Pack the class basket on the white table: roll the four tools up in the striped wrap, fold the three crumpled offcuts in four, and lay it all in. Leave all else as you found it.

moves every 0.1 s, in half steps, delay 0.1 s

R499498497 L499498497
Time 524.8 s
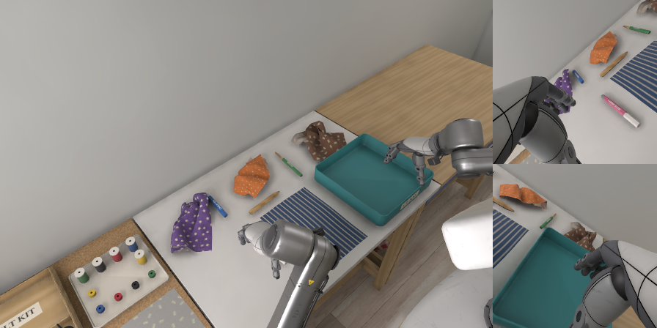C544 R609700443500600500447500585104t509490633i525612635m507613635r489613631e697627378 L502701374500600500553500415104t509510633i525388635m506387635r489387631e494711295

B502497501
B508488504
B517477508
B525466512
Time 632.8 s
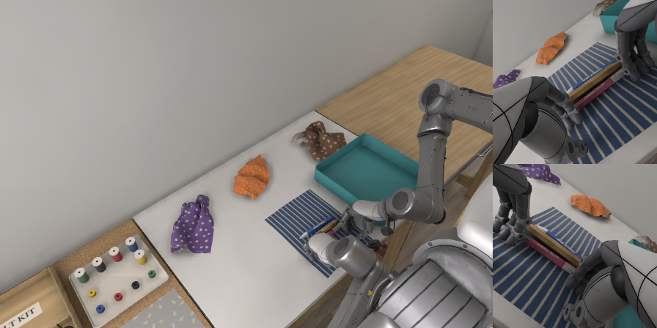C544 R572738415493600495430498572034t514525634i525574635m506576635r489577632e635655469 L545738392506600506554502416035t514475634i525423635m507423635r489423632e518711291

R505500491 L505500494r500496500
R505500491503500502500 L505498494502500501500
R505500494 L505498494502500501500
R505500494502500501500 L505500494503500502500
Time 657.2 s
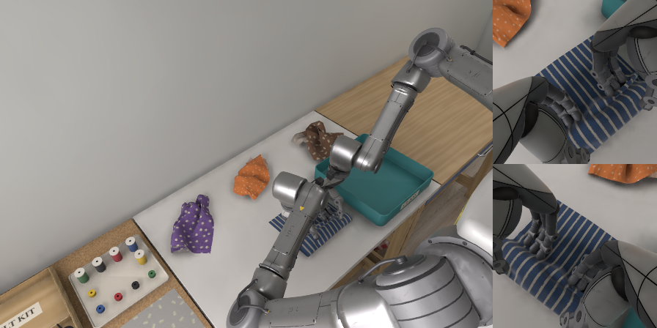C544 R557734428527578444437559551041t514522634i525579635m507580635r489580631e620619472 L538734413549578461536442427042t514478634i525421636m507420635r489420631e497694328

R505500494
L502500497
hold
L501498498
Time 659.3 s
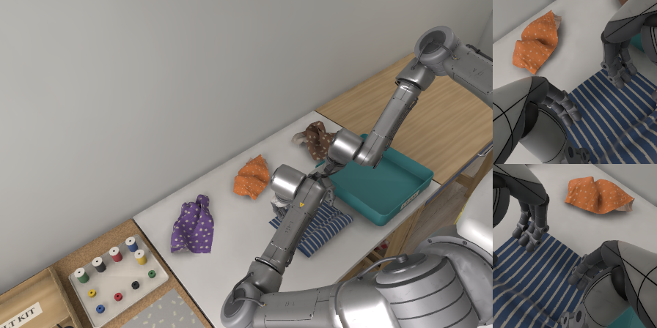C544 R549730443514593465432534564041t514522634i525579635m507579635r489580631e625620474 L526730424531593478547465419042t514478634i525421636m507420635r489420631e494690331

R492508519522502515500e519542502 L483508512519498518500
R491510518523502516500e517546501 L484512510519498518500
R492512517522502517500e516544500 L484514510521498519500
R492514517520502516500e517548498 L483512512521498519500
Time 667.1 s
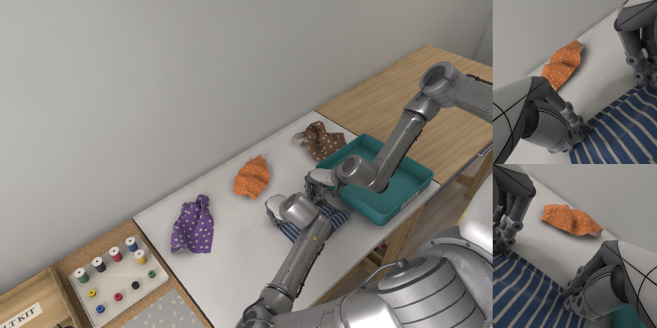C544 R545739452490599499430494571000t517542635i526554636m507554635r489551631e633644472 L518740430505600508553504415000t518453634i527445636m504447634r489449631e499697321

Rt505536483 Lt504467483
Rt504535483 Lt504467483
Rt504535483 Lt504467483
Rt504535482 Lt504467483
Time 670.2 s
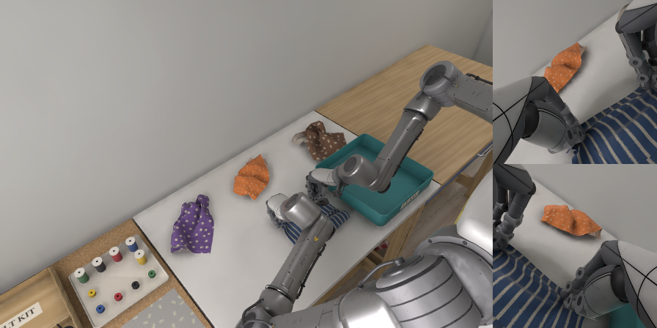C544 R546737451490599499430493571000t517544635i526553635m507554636r489551631e634643472 L518737429504599510553507416000t518453634i518443636m506448635r489449631e499697320

R512478489505500504500t503524490e503490502 L508480486505500504500t502479491i503518493
R511478486505500504500t503523491 L510478485505502504500t502479491
R511478486506500505500t503523491 L510478485505500504500t502479491
R512478484506500505500t503523491 L510478485506500505500t502480491i495514494
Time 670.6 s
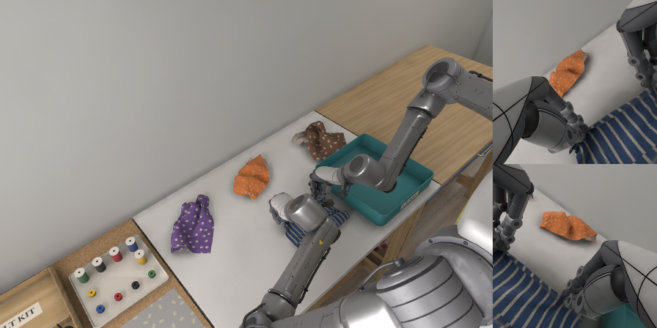C544 R548732449486599504431488571000t517544635i525554636m507554636r489551631e636642473 L520732426501599514553512416000t518452634i528447635m507446635r489449631e499698317

R514480486506500505500t503523491 L512480484506500505500t502480492m499507497
R514480483506500505500t503523491 L514480483506500505500t502480492
R515484481508500506500t503523491 L513484480508500506500t502480492i497516494
R518488481508500506500t502523491e503506500 L515486478508500506500t502480491e501504483
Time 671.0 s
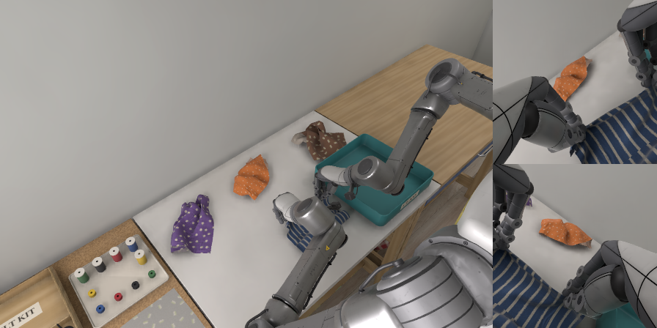C544 R551728445482598509432481570000t517544635i525554636m507554636r489551631e638643473 L523728423496598519553518417000t518452634i526446636m506446635r489449631e500699314

R517488478509500505500t502523491e501506498 L516488477508500506500t502480491e501504486
R516488480509500505500t503523491 L515488478508500506500t502480491
R516488480506500505500t503523491 L513488480506500505500t502479491i494512495
R512490484505500504500t503523491 L512490484505500504500t502479491
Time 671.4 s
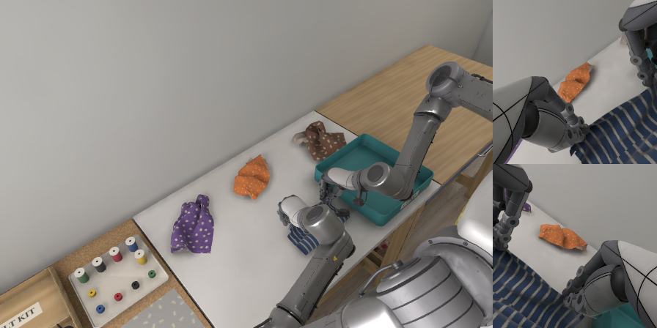C544 R554726442479597513432475569000t517544635i525554636m507554636r489551631e639645472 L525726420493597524552524418000t518452634i528448635m506446635r489449631e501700310

R509494489503500502500t503523491 L510496487502500504500t502479491
R505498494t503523491 L505498494t502479491
R502498497502500501500t503523491 L502498497502500501500t502479491
Rt503523491 Lt502479491
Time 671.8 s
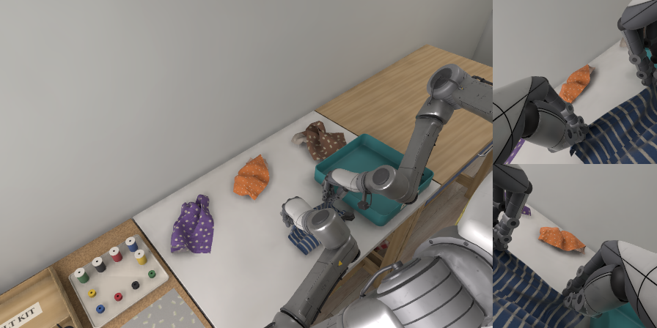C544 R555725441477596515433473569000t517544635i525554636m507554636r489551631e639646472 L526725418491596525551526418000t518452634i527447635m506446635r489449631e502701309

Rt503523490 L500498497t502479491
Rt503523490 Lt502479491
Rt503523490 Lt502479491
Rt503523491 Lt502479491
Rt503523491 Lt502479491
R502498497t503523491 L502498497t502479491
R505498494502500501500t503523491 L502498494502500501500t502479491
R510498490505500504500t503523491 L507498488505500504500t502479491
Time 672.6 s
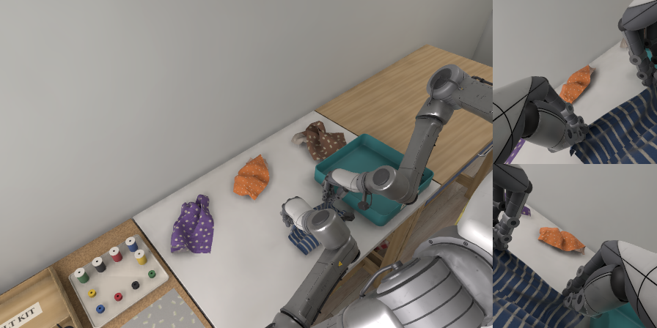C544 R555725440477596515433473569000t517544635i525554636m507554636r489551631e640647472 L527725418491596526551527418000t518452634i527447635m506446635r489449631e502701308

R512498484508498506500t503523491 L511500483506500505500t502479491
R516498480509498507500t503523490e499516494 L515498478509500507500t502479491
R521498476509500507500t503523490e498520493 L517498475511500509500t502479491
R521500476511500506500t503523490 L518500474511500509500t502479491
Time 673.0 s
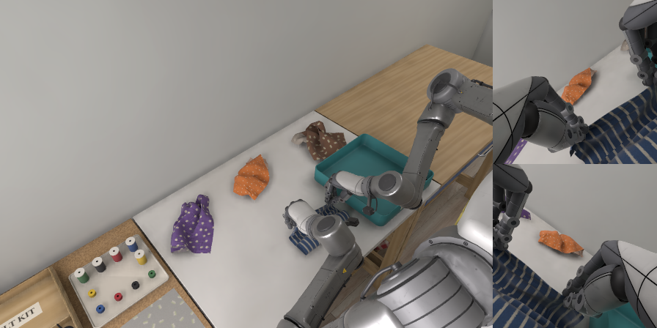C544 R557725438472594520434466567000t517544635i525554636m507554636r489551631e640650471 L529724415487594531550533420000t518452634i527447635m506446635r489449631e505703303

R520500475512500507500t503523491 L518500474509500507500t502479491e511506476
R519502476511500509500t503523491 L520502475509500507500t502479491e511504476
R520506478511500509500t503523491 L519504476511500509500t502479491e513504474
R519508476509500507500t503523490 L517508475511500509500t502479491e514506473
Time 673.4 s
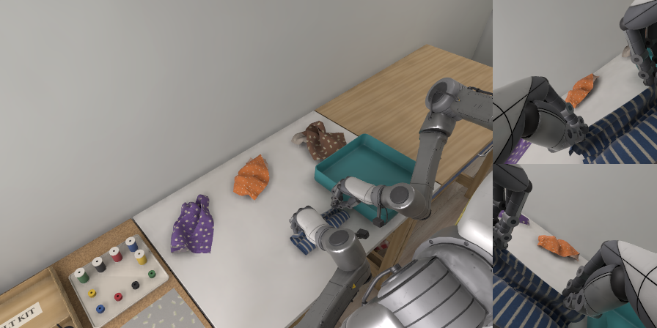C544 R562725432467590528436456563000t517544635i525554636m507554636r489551631e640657468 L533725410481590539547543423000t518452634i527447635m506446635r489449631e508704297

R519508476509500507500t503523490e511540483 L517510475509500507500t502479491e513506474
R519510476509500507500t503523490e519546479 L516512477509500507500t502479491e514504476
R517510478509500507500t503523491e520544478 L517510478509500507500t502479491e513504477
R516512480509500507500t503523491e519540479 L515512478508500506500t502479491
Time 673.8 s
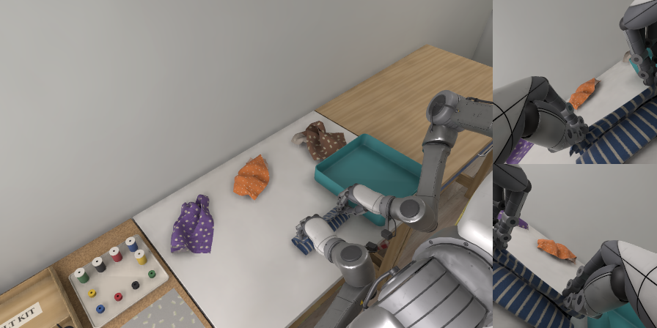C544 R565727428462586534439449560000t517544635i525554636m507553636r489551631e643666464 L536727405476586545545551427000t518452634i527447635m506446635r489449631e511706292

R515512481508500506500t503523490e518536481 L513514480506500505500t502479491
R512514484506500505500t503524490e518532481 L511514483506500505500t502479491
R511514486506500505500t503524490e519530482 L508514486506500505500t502479491
R512514489505500504500t503524490e519528482 L509514489505500504500t502479491
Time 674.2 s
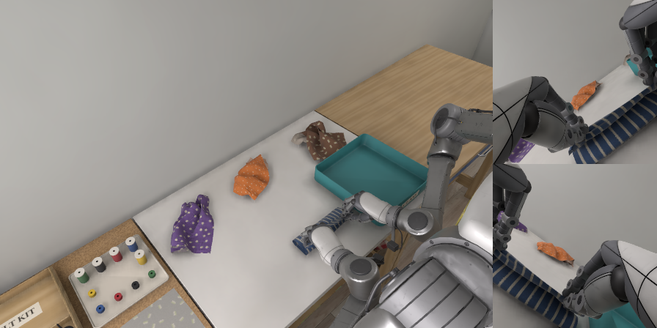C544 R567729425459583538441444558000t517544635i525554636m507553636r489551631e647674460 L539729402473583549543556429000t518452634i527447635m506446635r489449631e513706288

R510512490505500504500t503524490e518524484 L509512489505500504500t502479491
R507508491t503524490e518520486 L507510491t502479491
R505506494502500501500t503524490e517514488 Lt502479491
Rt503524490e513508493 L501502496502498501500t502479491
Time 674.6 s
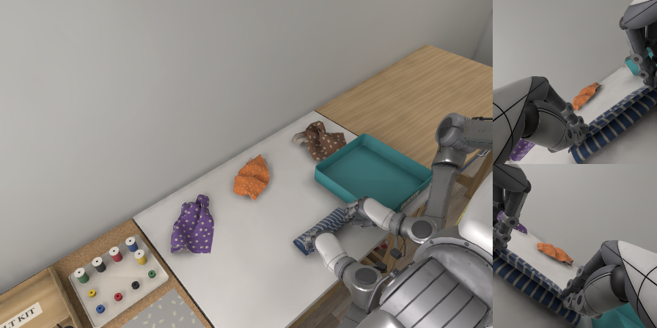C544 R569732423457581540442441557000t517544635i525554636m507553636r489551631e651678457 L540732401471581551541559430000t518452634i527447635m506446635r489449631e514706286

Rt503524490 Lt502479491
Rt503524490 L501500498500500500500t502479491
Rt503524490 L500498500t502479491
Rt503524490 Lt502479491
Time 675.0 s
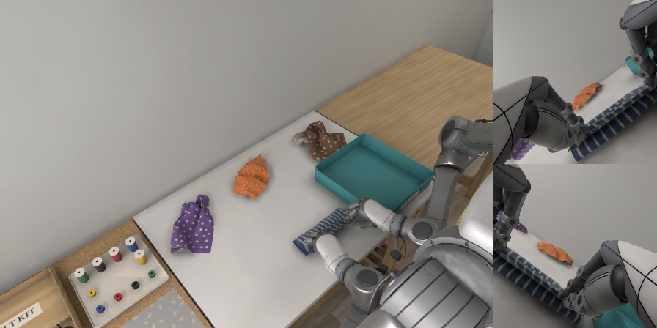C544 R569732423457581540442441556000t517544635i525554636m507553636r489551631e652679456 L540732401471581551542559431000t518452634i527447635m506446635r489449631e514706286

R501500498t503524490 L500498497t502479491
R502500497498500499500t503524490 L501500496497500498500t502479491
R504504495494500495500t503524490 L501504496492500494500t502479491
R504506495489500491500t503524490 L502506494489500491500t502479491
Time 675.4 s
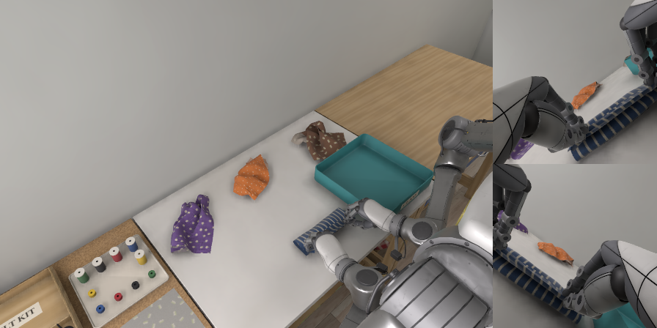C544 R569733423458582539442442557000t517544635i525554636m507553636r489551631e652679456 L540732400472582550542557430000t518452634i527447635m506446635r489449631e514706286

R507508495486500489500t503524490 L505508494487500490500t502479491
R507508495486500489500t503523490 L506508492485500490500t502479491
R507508495486500489500t502519493i497489496m499495497r500503500 L506508492485500490500t501484493i496509496m500504497r500497500
R505508494486500489500t500505497i499501499m499505499r500508500e500486510 L505506494487500490500t499498497i498498499m500495499r500491500
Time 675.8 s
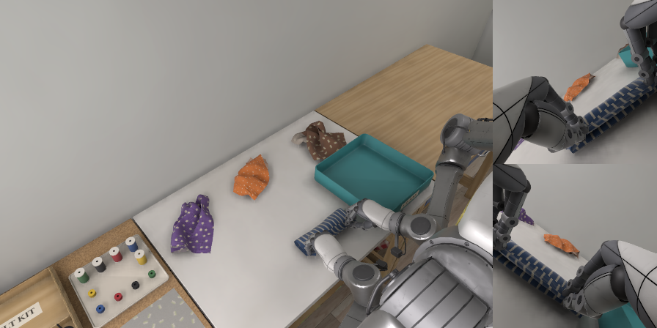C544 R570735422464588531438453562000t517544635i525554636m507553636r489551631e653677457 L541735399479588542546547424000t518452634i527447635m506446635r489449631e515707286

R505504494487500490500t499492499i500513501m499512499r500512500 L502506494487498490500t498512500i498488500m500487500r500485500
R504502495489498488500t498488500i499510499m500513500r500515501 L501502496487498490500t497516500i499490499m500486500r500489500
R502502497489500488500t498486500i500513499m500512500r500511500 L502500497487500490500t497516502i500486500m500488501r500490500
R502500497487500490500t499493500i500507499m500506500 L502500497489500491500t499508501i499492500m500495500
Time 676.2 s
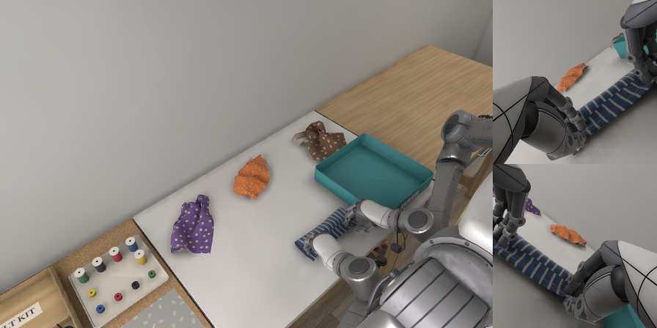C544 R571736421471593523434464566013t516536634i524564635m507565635r489565632e653675459 L542736398485593533550536421012t516464634i526437635m506434635r489435631e515707288

R502500497489500491500t500499500i501503500m500502500 L502500497489500491500t500502500i499496500m500499500
R502498497489500491500 L502500497489500491500t500499500e490498515
R501500496489500491500 L502500497489500491500
R500500497489500491500e496482512 L502500497489500491500
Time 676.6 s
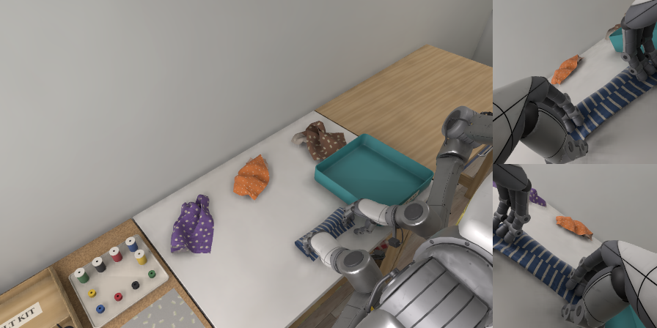C544 R572737420478596514432474569020t516532634i525569635m507569635r489569631e654672460 L543737397492596525552526418021t516468634i525431635m506431635r489431631e514707290

R502500497489500491500 L502500497487500490500
R504502495487500490500 L504502495487500490500
R505504494487500490500 L506502492487500490500
R506502492487500490500 L507502491487500490500
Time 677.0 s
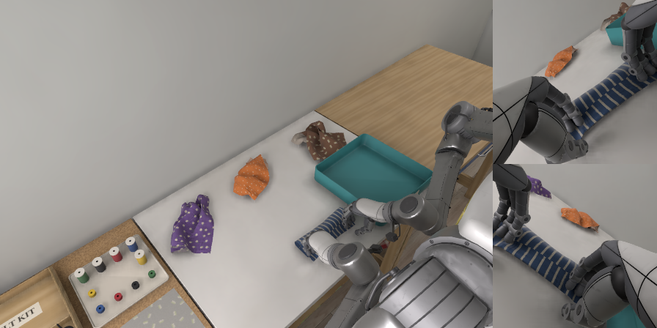C544 R572738419485599506431485571020t516533634i525568635m507569635r489569631e654670462 L544738396499599516553515416020t516467634i525431635m506431635r489431631e513707292

R507502491487500490500 L506504492487500490500
R506502489487500490500e494484511 L506504492487500490500
R507502491489500491500 L507502491489500491500
R509500489492500494500 L507500488491500495500
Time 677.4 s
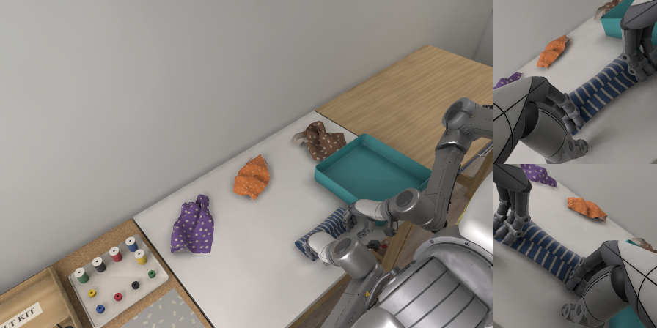C544 R574739417492600496430498572020t516533634i525568635m507569635r489569631e653667464 L545739394507600506554502416020t516467634i525431635m506431635r489431631e513707294

R510500487495500496500 L508498486
R511500486 L511498486498500499500
R510498487498500499500 L511500486498500499500
R508498486498500499500 L510500487497500498500
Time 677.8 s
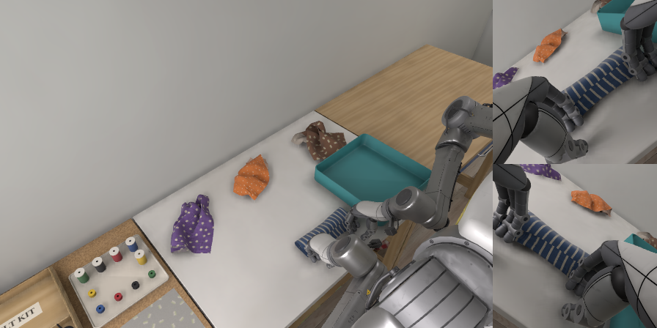C544 R576739414494600493430501572020t516533634i525568635m507569635r489569631e654668463 L547739391508600504554499416020t516467634i525431635m506431635r489431631e514707293

R507500491498500499500 L507500491
R506500492498500499500 L505500494
L502500494
hold
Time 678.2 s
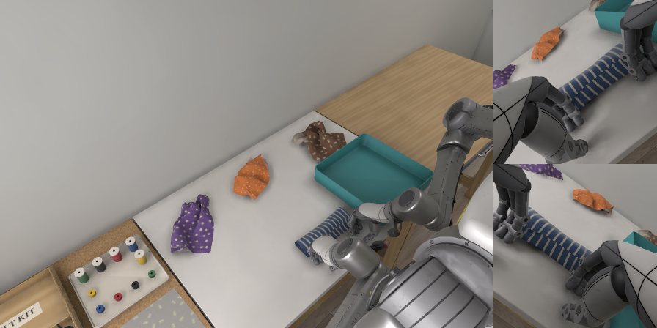C544 R577739413495600492430502572020t516533634i525568635m507569635r489569631e654668463 L548739390509600503554498416020t516467634i525431635m506431635r489431631e515708292

L501498498
L501498498
hold
L501498498
R498496499498500499500 L500496500498500499500
R498490499497500498500 L499490502497500498500e489498514
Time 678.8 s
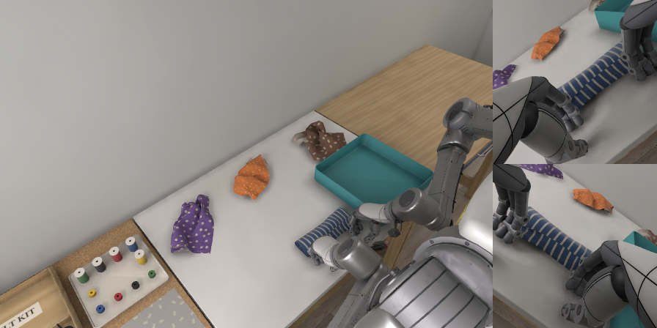C544 R577739413496600491430503572020t516533634i525568635m507569635r489569631e654668463 L549738390510600502554496416020t516467634i525431635m506431635r489431631e515708292

R497484500495500496500 L499484502495500496500
R495480503494500495500 L498480506494500495500
R492478504494500495500e488472516 L497478508494500495500
R489480507494500495500 L496480512494500495500
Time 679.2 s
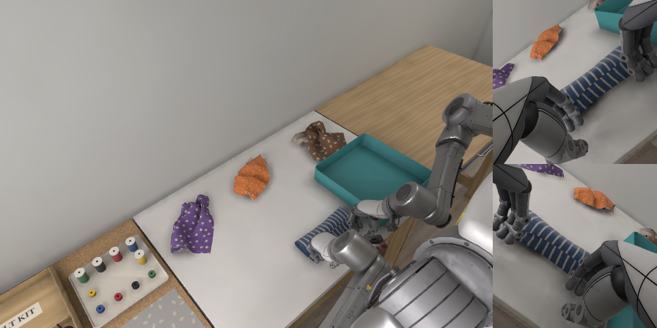C544 R576735413499599488430508571020t516533634i525568635m507569635r489569631e653664465 L548735391513599498554492416020t516467634i525431635m506431635r489431631e513707297

R487484510492500494500 L493482515493500492500
R482486514492500494500 L489486520493500492500
R480486515491500495500 L488486521492500494500
R479486517491500495500 L487488523492500494500
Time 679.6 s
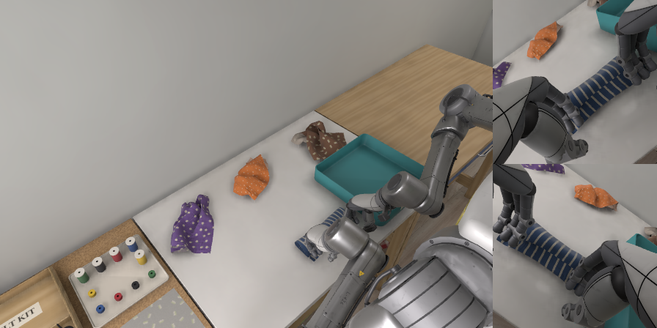C544 R573732416503598482431515571020t516533634i525568635m507569635r489569631e650659468 L546732395518598493553484417020t516467634i525431635m506431635r489431631e511707303

R482486516489500494500 L489488524492500491500
R482488516492500494500 L488488521493500492500
R483490515494500495500e486470512 L491488518494500495500
R485490509494500498500 L493490512495500496500
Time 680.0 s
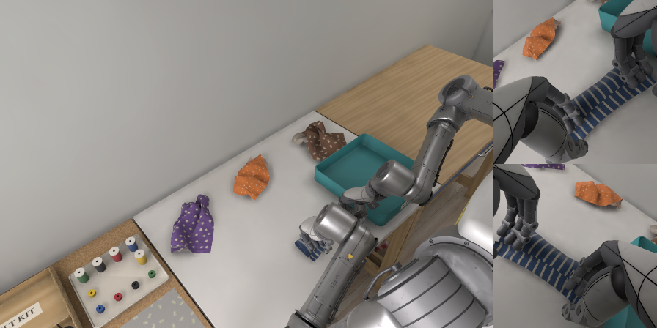C544 R569730420507597475432523569020t516533634i525568635m507569635r489569631e648653470 L544730400523596487552477418020t516467634i525431635m506431635r489431631e510706309

R492492504 L497494508
R499496502498500499500 L499496502
L500498500500500500500
hold
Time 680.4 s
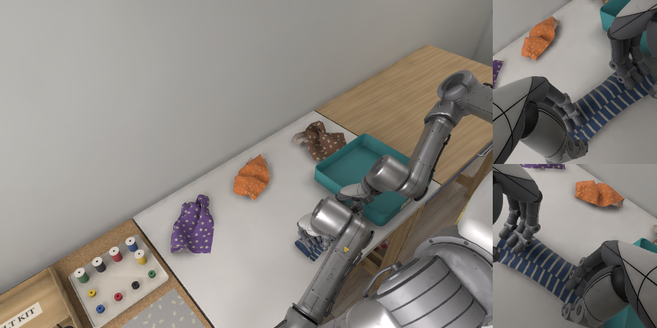C544 R568729420508596473432525569020t516533634i525568635m507569635r489569631e648651471 L543729401524596486552475418020t516467634i525431635m506431635r489431631e510705311

hold
R500502497 L500502497
R500506497 L500506497
R502512497 L502510497
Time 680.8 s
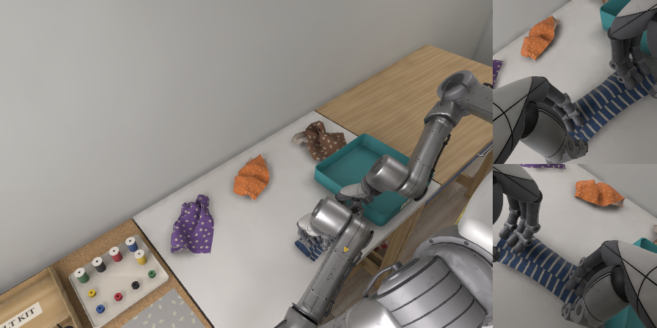C544 R568730420508596473432525569020t516533634i525568635m507569635r489569631e647651471 L543730401524596486552475418020t516467634i525431635m506431635r489431631e510705311

R502516497 L502514497
R504516495 L502516497
R502516494 L502516497
R502512494 L505514494
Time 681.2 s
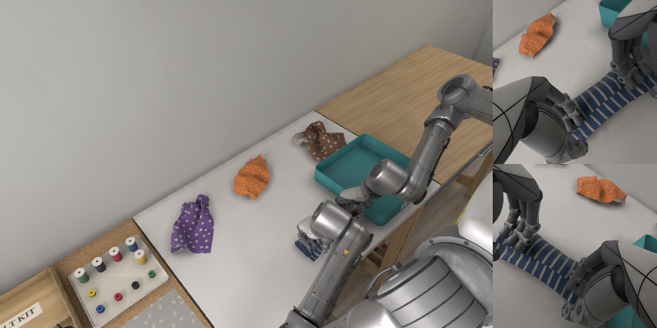C544 R568734420508596473432525569020t516533634i525568635m507569635r489569631e648654470 L544733401524596486552475418020t516467634i525431635m506431635r489431631e510706309

R505510494 L505510491e495500493
R506508492 L505508491
R506506492 L505506494
R505504491 L506504492
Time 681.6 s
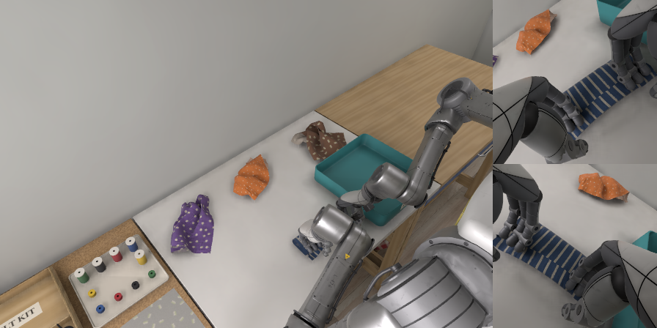C544 R569736419508596473432525569020t516533634i525568635m507568635r489569631e648656469 L545736399524596486552475418020t516467634i525431635m506431635r489431631e510706308

R506506492 L507504491
R507508491502500501500 L506506489
R507508491 L505508491502500501500
R506510492m500503501e497504498 L506508492
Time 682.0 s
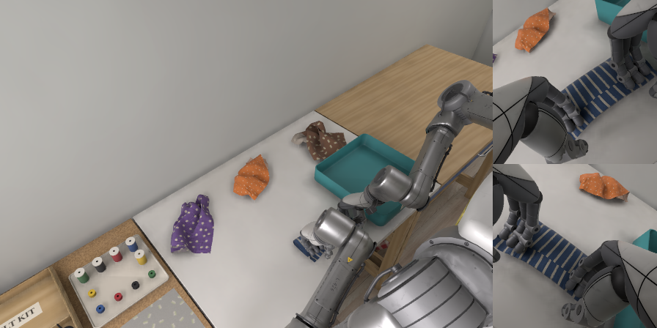C544 R570736417507596474432523569018t516533634i525568635m507566634r489569631e649658468 L546737398524596487552476418020t516467634i525431635m506432635r489431631e511707306

R506512492500500500500m500504501 L506508492502500501500m500499501
R507510491m500506502 L507506491
R509506489502500501500 L507502491
R510500487 L509498489502500501500
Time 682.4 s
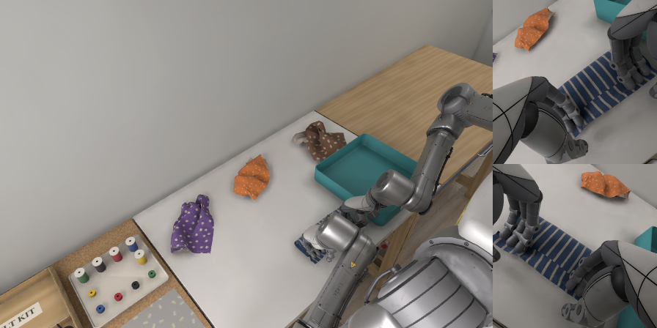C544 R571738416506597475432522569020t516533634i525568635m507569635r489569631e649660467 L547738396523596487552477418020t516467634i525431635m506431636r489431631e512707304

R511500486i499500500 L510498487
R511500486 L511500486
R510500487500500500500 L510500487
R508500486502500501500 L507500488502500501500
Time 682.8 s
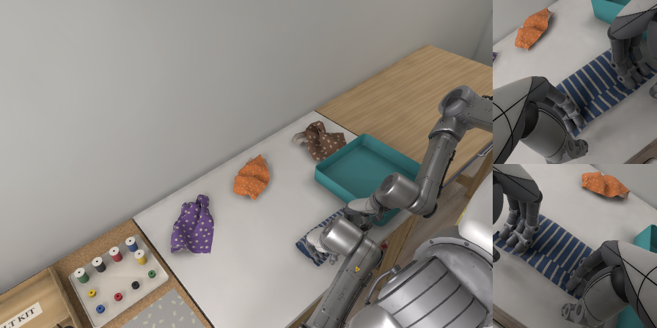C544 R573738413506597476431522570021t516533634i524569635m507570635r489569631e651661467 L549738394522597488552478418020t516467634i525431635m506431636r489431631e514708302

R508500486m500501501 L507498488
R510500487m500500501 L510498487
R510500487 L510500487
R510500487502500501500 L510500487502500501500
